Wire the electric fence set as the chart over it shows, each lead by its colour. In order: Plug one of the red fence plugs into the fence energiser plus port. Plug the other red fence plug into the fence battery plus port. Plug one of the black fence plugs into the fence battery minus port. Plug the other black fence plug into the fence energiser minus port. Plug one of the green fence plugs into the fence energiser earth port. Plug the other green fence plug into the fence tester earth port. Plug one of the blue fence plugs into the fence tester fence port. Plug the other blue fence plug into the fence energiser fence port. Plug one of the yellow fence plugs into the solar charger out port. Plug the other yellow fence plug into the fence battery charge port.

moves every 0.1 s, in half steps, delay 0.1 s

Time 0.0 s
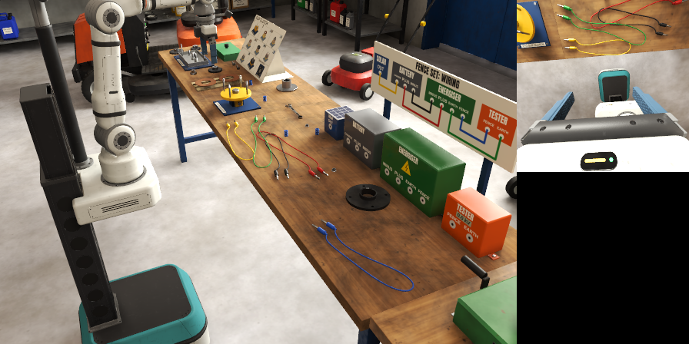C532 R450642687500600500539500408110e379585626

hold
B500500498
B500500493
B500500484
B500500473
B500500462
R501500497 B500500452
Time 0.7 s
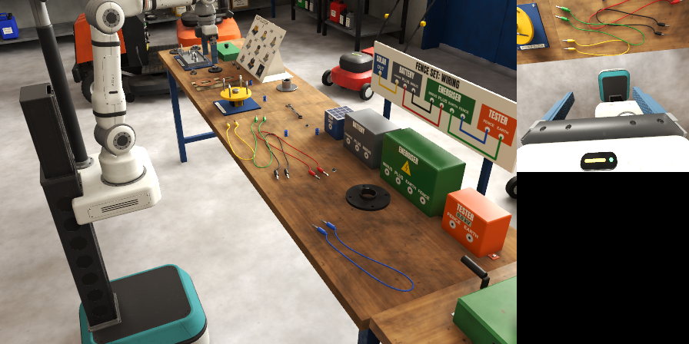C532 R451642685500600500537500407110e380585625

B500500443
B499499432
R502500499 B499499423
B500498414
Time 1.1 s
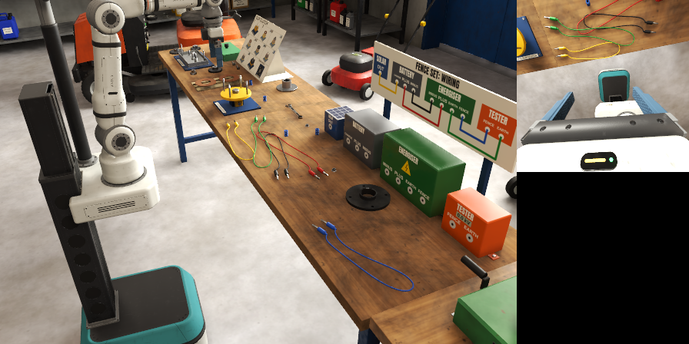C532 R458642675500600500527500404110e381585623

B500498408
B499498400
B499497392
R499498498 B501495388
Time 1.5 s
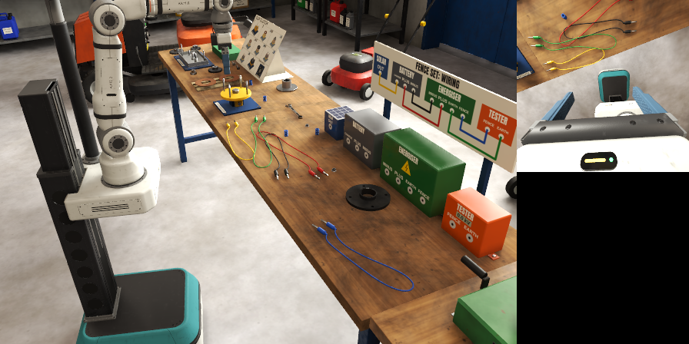C532 R468642656500600500509500400110e382585619

B499496383
R497500503500502500500 B498496378
B501492380
B501491379
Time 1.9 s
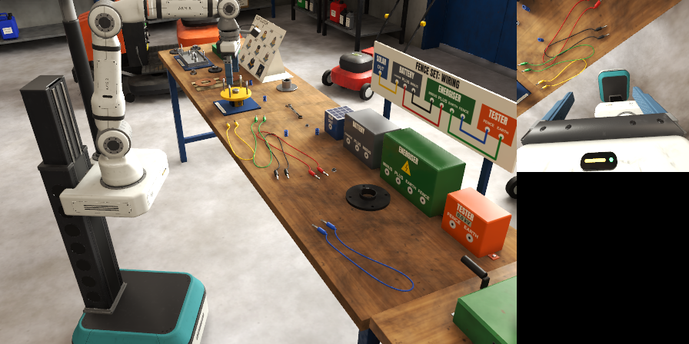C532 R475641630500600500485500401110e384585613

R503502497 B499494376
B501490377
B503486386
B500491389
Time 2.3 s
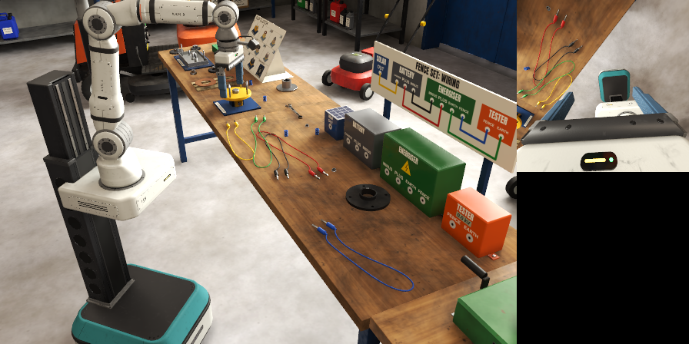C532 R475641598501600500460500409110e383585606

B500489387
B503483404
B499487411
B498487409
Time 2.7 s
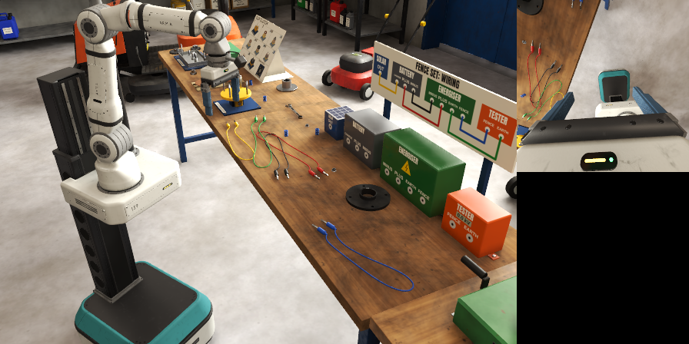C532 R470642566500600501438501421110e382585600

B499481420
R499504485 B497482422
B496482422
B498478434
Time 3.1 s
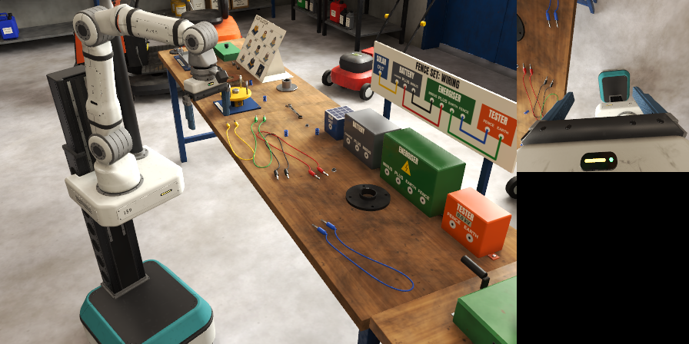C532 R461642547500600501424501434110e381585596

B498478446
R500500500500498500500 B496479453
B496477461
R499500498 B496476473
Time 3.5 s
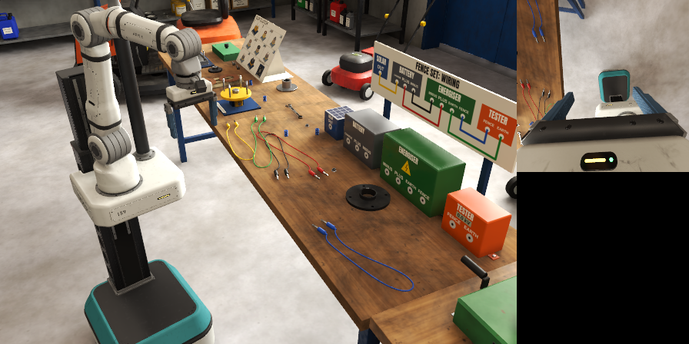C532 R453642536500600500417500445110e380585593

B496476480
B498476489
B502475501
B508476514
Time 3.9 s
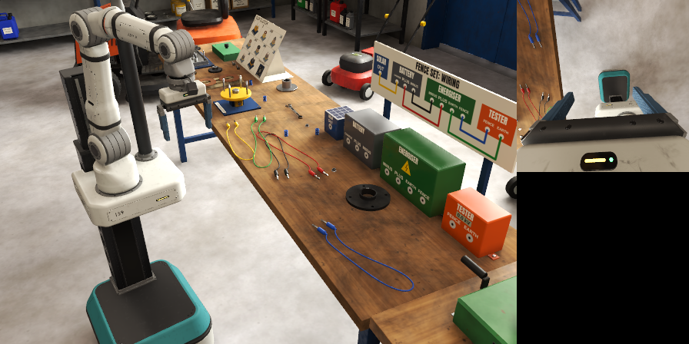C532 R450642531500600500414500448110e379585592

R503500501 B515476532
B521477549
R503500501 B527479565
B533481579
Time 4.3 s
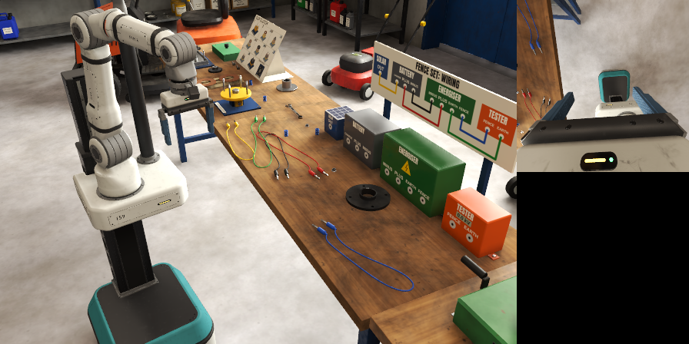C532 R453642525501600500414500448110e383585585

B538483591
R502502499 B542485600
R501500502 B547488608
B551490614
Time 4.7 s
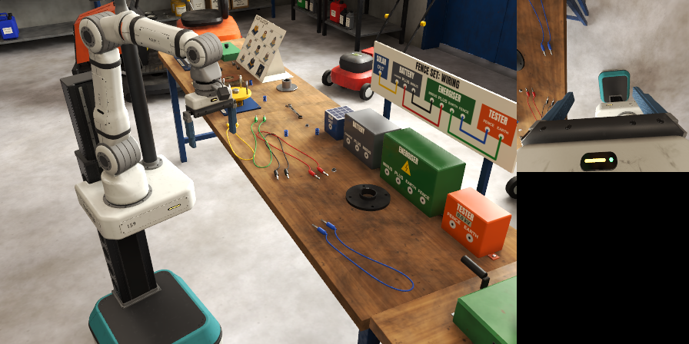C532 R470642522501600500420500440110e393585575

B552492616
R498500501500498500500 B553494619
B555499621
B555502622
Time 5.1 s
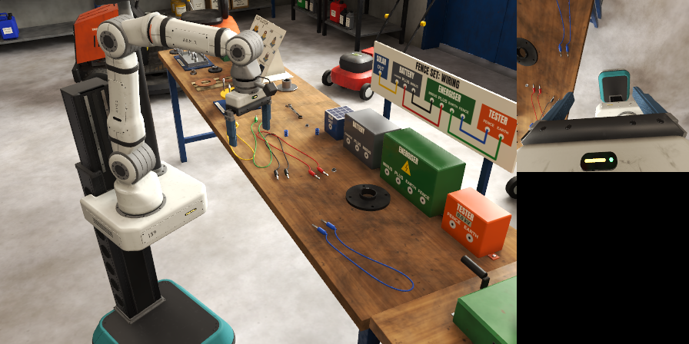C532 R494641524501600500432500427110e410585563

B552501618
B551506611
B550510596
B544508584
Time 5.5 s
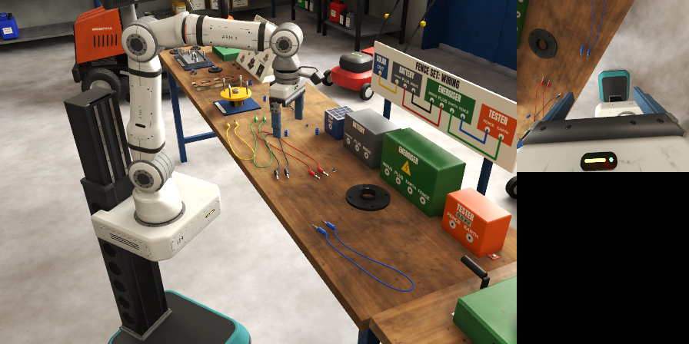C532 R520641535501600500451501413110e430585554

R490496495 B540509574
B538513552
B532513535
R499500498500502500500 B524511523
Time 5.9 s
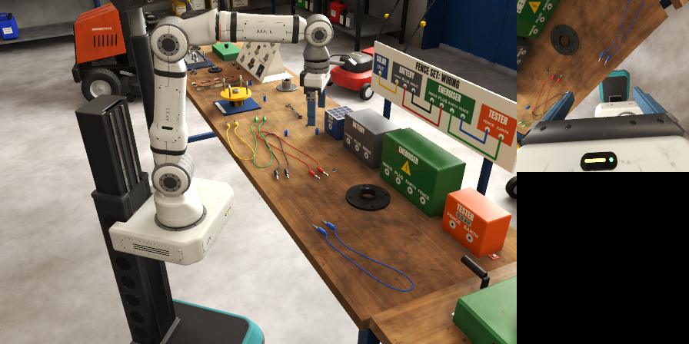C532 R540642552501600500470500405110e447585551

R489492493 B517513509
R500500500 B510514498
hold
hold
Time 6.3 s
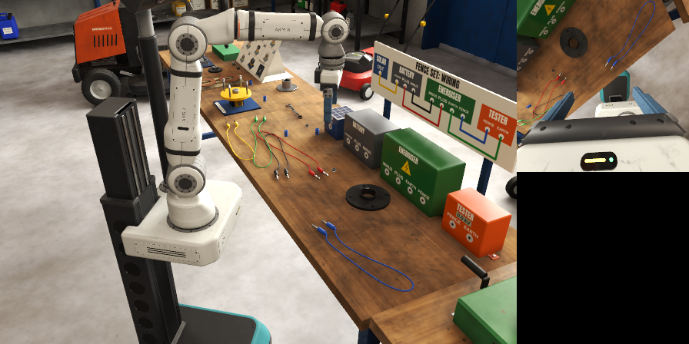C532 R548642557500600500475500403110e455585550

hold
hold
hold
hold
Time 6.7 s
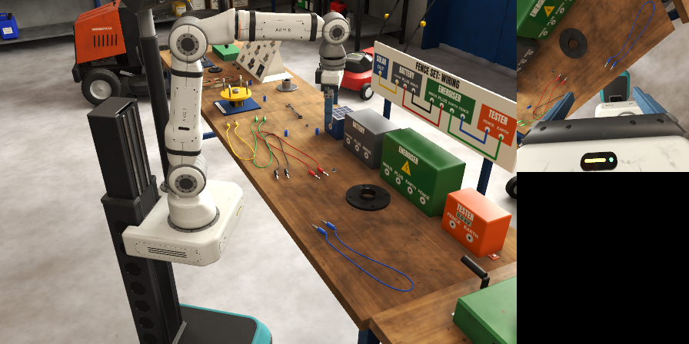C532 R548642556501600500475500403110e455585550

hold
R500514517499504498460 B500500500
R499530534499508496460
R497546554498512494460
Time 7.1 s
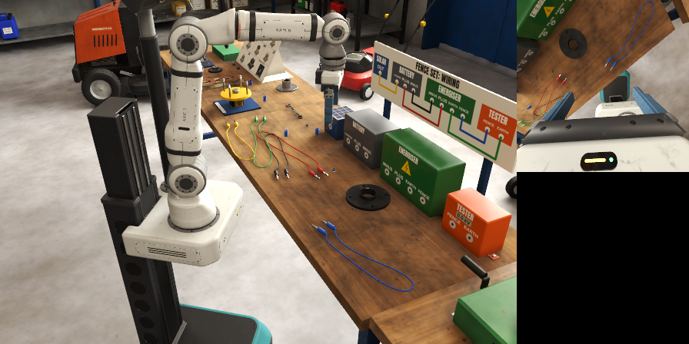C532 R548643556501600500474500404110e455585550

R496554567497516491460
R494568580496520489460
R495578590496524489460
R495582597496524489460
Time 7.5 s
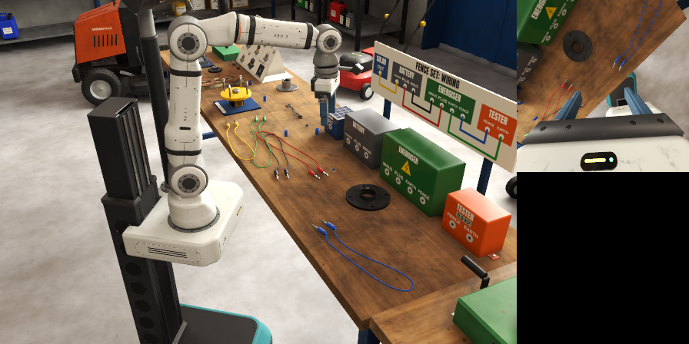C532 R548654570507600497463500407075e454585552

R495582597495524487462
R495582597494524487500
R495582597494524487500
R495584597494524489500
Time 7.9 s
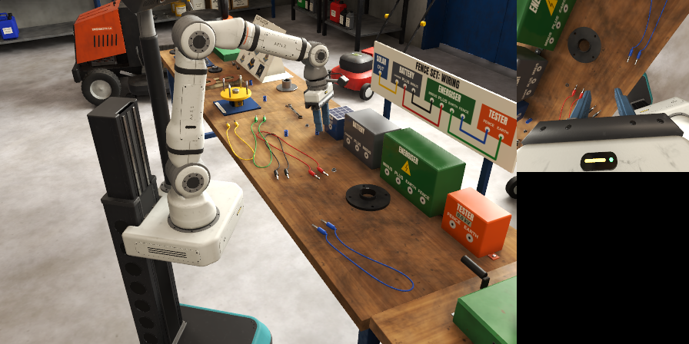C532 R547671589514599491447500415039e458586557

R497582596494526489500
R497582596492526490500
R497582596490524491500
R495582595490524491500
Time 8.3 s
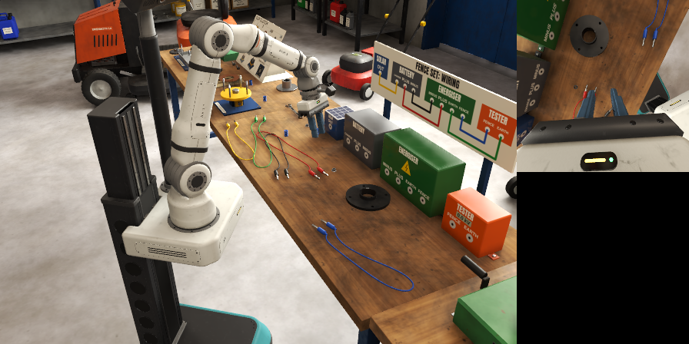C532 R546688609519597482433500426028e469590570

R496582592492524490500
R496580586492522490500
R497576577491520492500
R500570561492518494500
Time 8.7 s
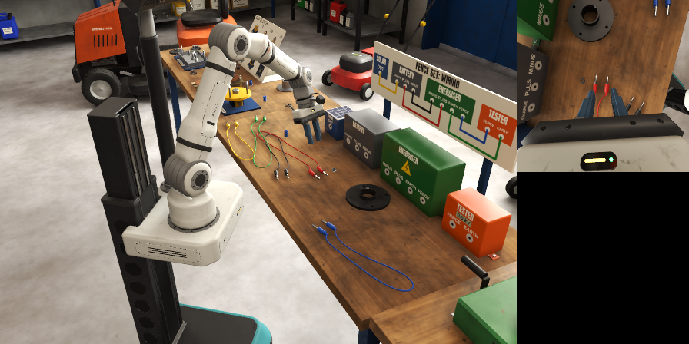C532 R545705628522594472421500439028e479600588

R503564546494516496500
R507556525496512495500
R508548510497508497500
R506536498
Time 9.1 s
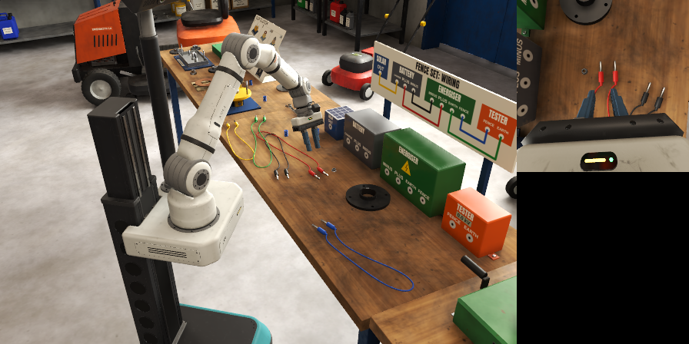C532 R546719639521591465414500448028e485610602

R506522492500502500500
R502510493
hold
hold
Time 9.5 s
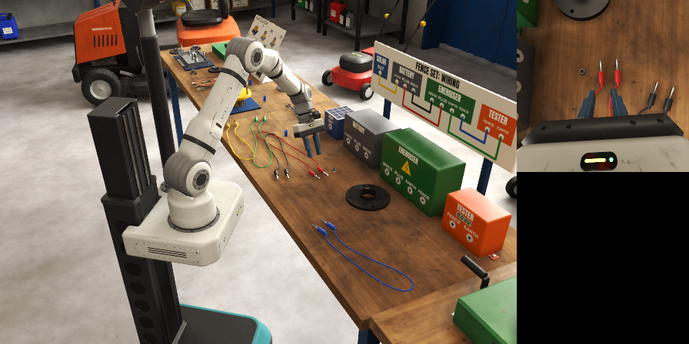C532 R547724638521591463413500450028e488613604

hold
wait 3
R507512489
R514524478
R519534470500502500500
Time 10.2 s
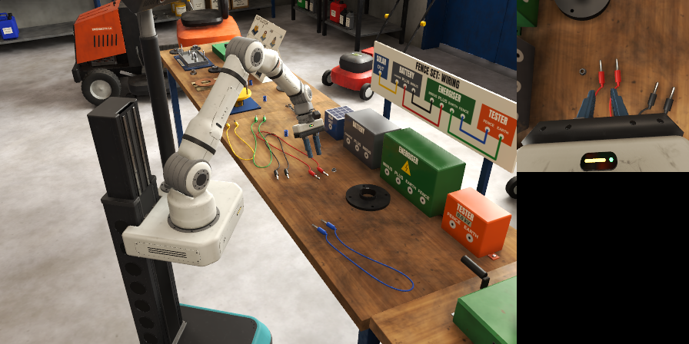C532 R547725637521591464413500450028e488614604

R518536473
R515536476500502500500
R511532483
R506524487
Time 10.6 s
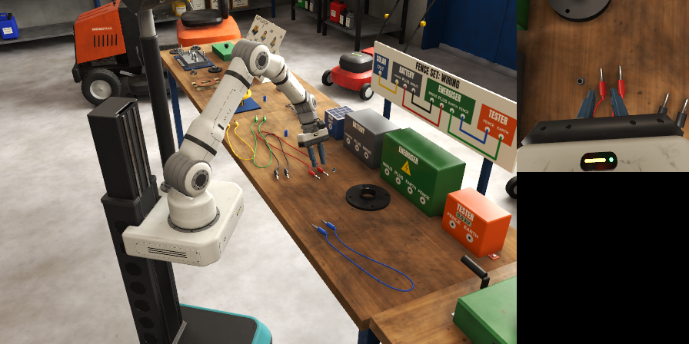C532 R551732632520591463413500451028e492616603

R502520493
hold
R500504500
R500500500500500500472
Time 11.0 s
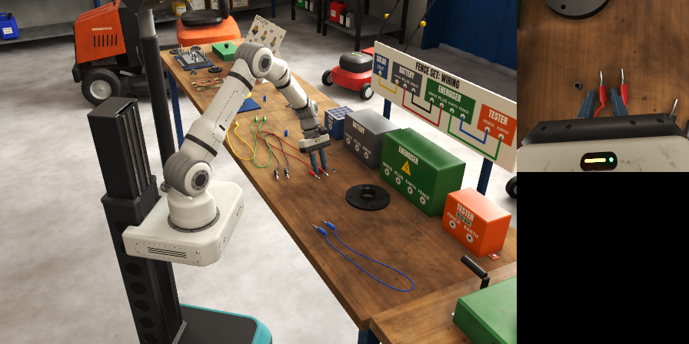C532 R552736630520591463413500451028e494618604

hold
hold
hold
hold
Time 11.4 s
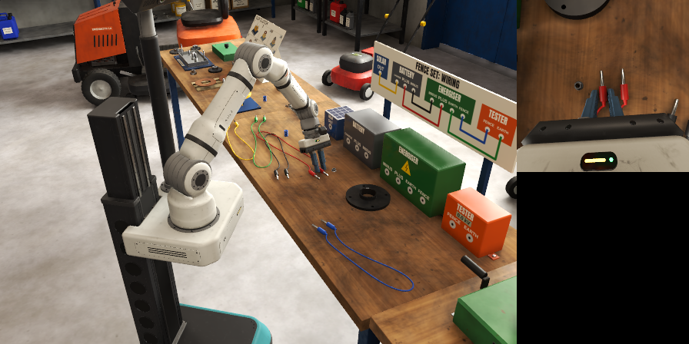C532 R552736630520591463413500451014e494618604

hold
hold
hold
R500478500500498500500
R499454496500492500500
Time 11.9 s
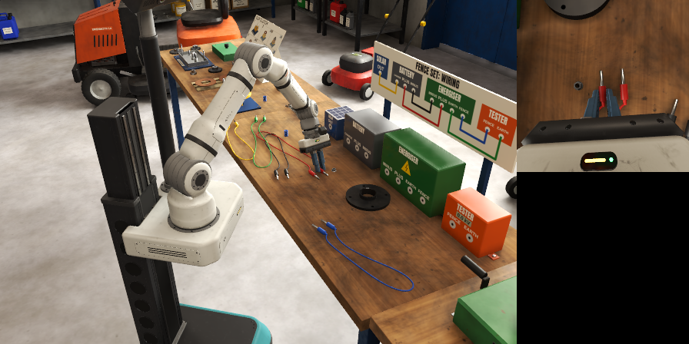C532 R552736630520591463413500451012e494618604

R497434478500480500500
R493430454500468500500
R488442422500456500500
R481460395500450500500
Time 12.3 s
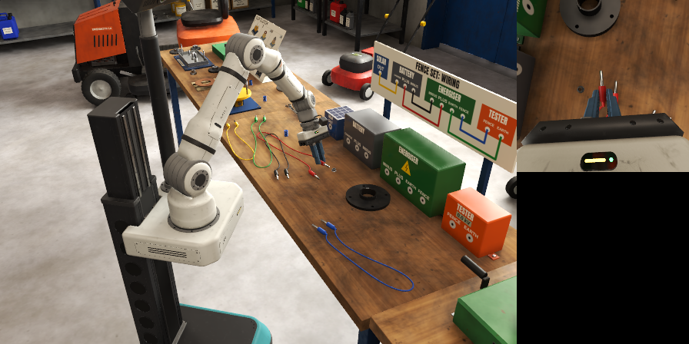C532 R551723624527591468422500437012e488609597

R477482377500448500500
R480496374500448500500
R491502374500448500500
R512502380500448500500
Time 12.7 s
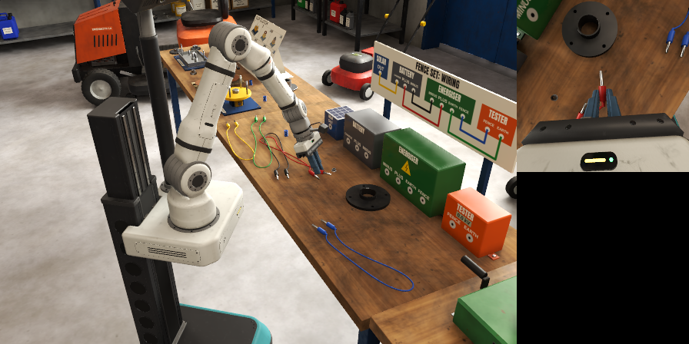C532 R547720599537591480451501413012e479596578

R551502402498446501500
R587502432498448501500
R598500466500456500500
R592498490499462498500
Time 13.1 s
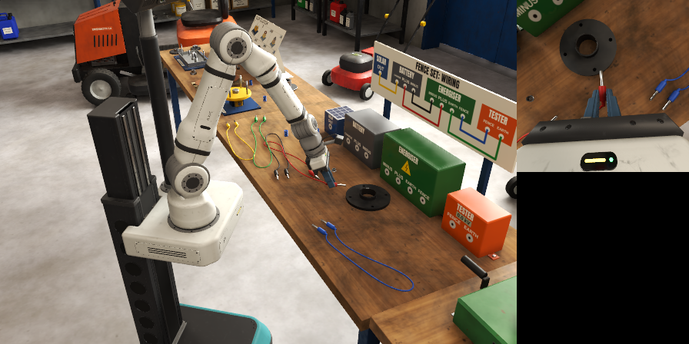C532 R559721581541591494486500401012e480593565

R583496501499466498500
R582500506499466498500
R585504507500464500500
R584508509500464500500
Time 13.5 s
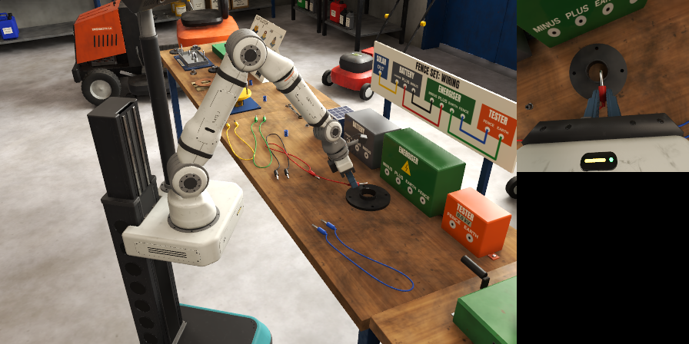C532 R576721581542591505511500401012e490597563

R579518515499466498500
R572528520499468498500
R560528522500476500500
R549520519500486500500
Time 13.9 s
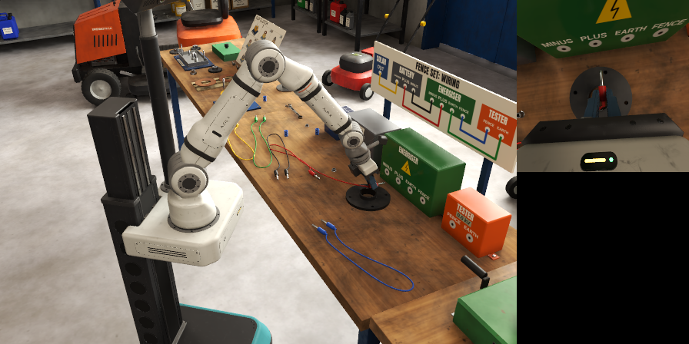C532 R592725584539591514534500406012e503605562

R535508516
R525502511499498498500
R513500506
hold
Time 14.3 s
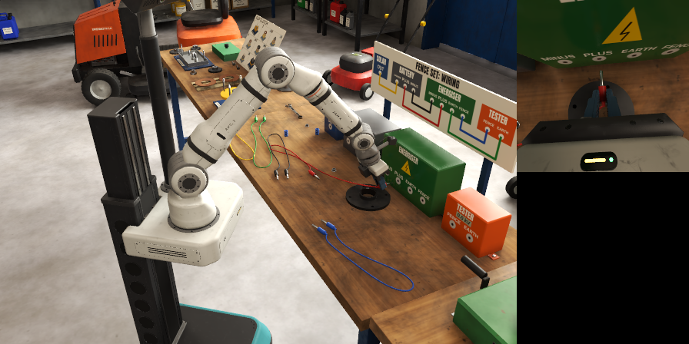C532 R599727587539591515538500407012e509611564

hold
hold
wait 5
R508498504
R518498509500498500500
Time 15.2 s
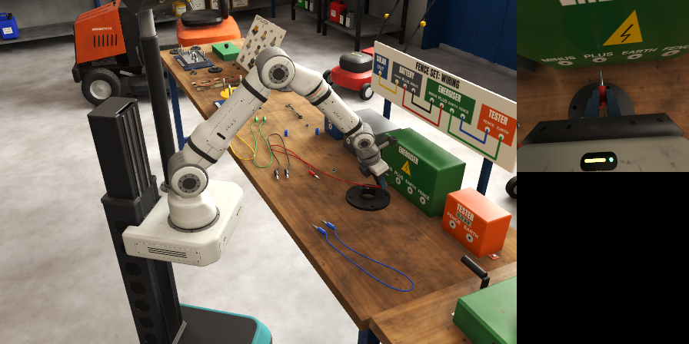C532 R599727587539591515538500407012e509611564

R520498510
R520500508
R517498507502500499500
R517500507
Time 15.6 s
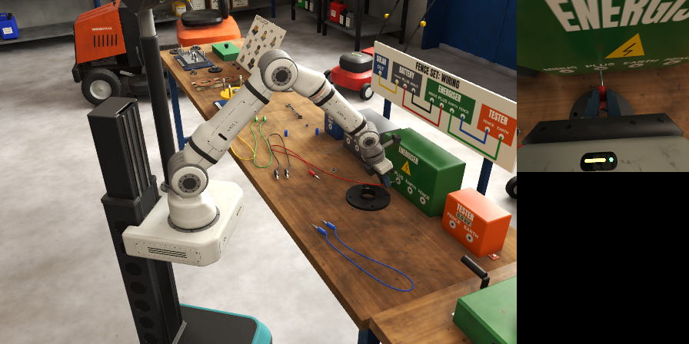C532 R603727589539591516538500408012e511613564

R522500507
R525500511
R527500512
R532498512
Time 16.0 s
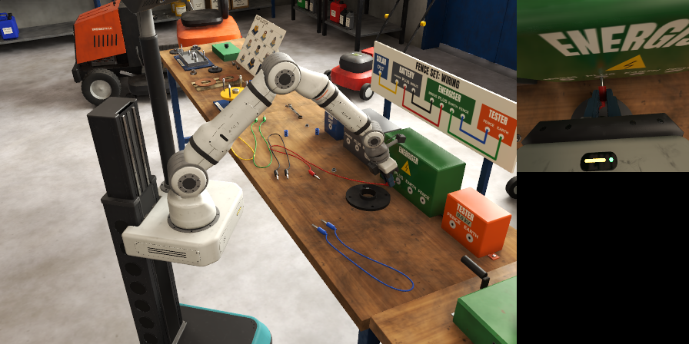C532 R607727590538591516538500408012e513616565

R530498513
R532500514
R525500511
hold
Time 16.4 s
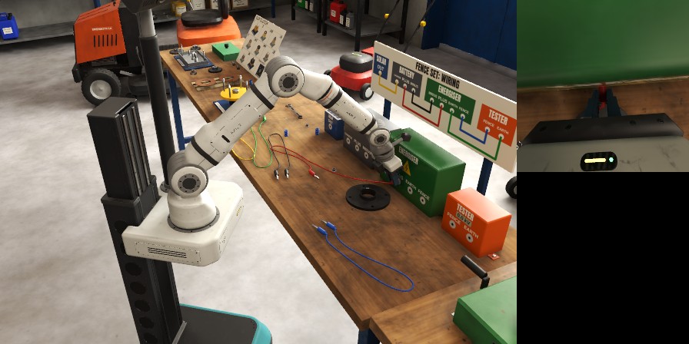C532 R611727592537591516538500408012e516618566

hold
R505498502
R497498499
R496498499
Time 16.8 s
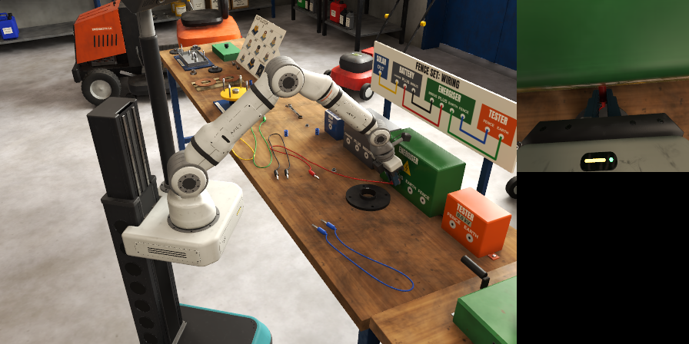C532 R611727592538591516538500408012e516618566

hold
hold
R496498499500500500510
R496498499500500500509
hold
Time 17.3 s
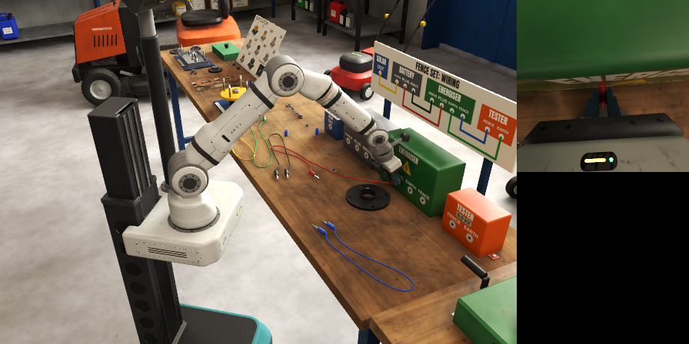C532 R611727592539590516538500408012e515618566

R497498499
R495490498501500502507
R487472494
R470452491500506500500
